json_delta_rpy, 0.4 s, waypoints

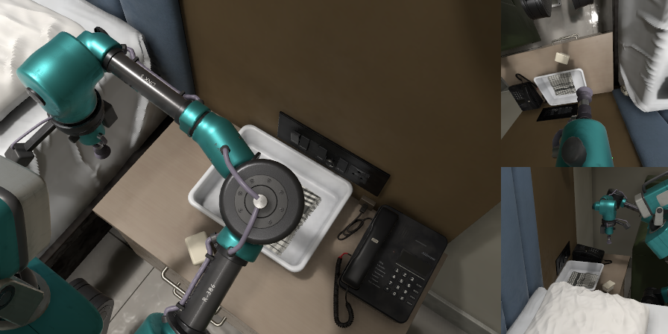R 365 79 374, 0 -1 -100, -3 100 -1, 40. Camera 221 -300 1002, 36 26 -90, 58 -82 0

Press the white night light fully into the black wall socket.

{"arm": {"position": {"x": 35.8, "y": -21.3, "z": -123.6}, "rotation": {"roll": -1.6, "pitch": 1.0, "yaw": 13.3}}}
